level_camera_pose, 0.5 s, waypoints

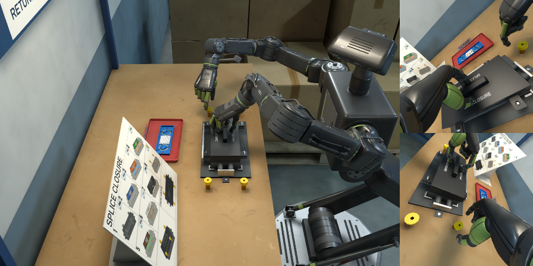R 15 925 1339, 0 100 0, -37 0 -93, 38, tips 15 11 124, 15 83 125, 7 44 74, -10 40 66, -21 39 60. L 68 904 1136, -1 100 -1, 100 1 -2, 32, tips 15 -23 124, 24 -70 126, 6 -70 125, -10 -40 63, -21 -39 58. Base. Camera 996, -2 63 78, 100 2 0
R504731585500600500463500407038t500500500i500500500m500500500r500500500l500500500 L517726534499600499600501498032t500500500i500500500m500500500r500500500l500500500 B500500500

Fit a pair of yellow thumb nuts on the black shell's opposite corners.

Rt499499500m500500499 L520714525500600500600500497033t500501500r500500503l500500501
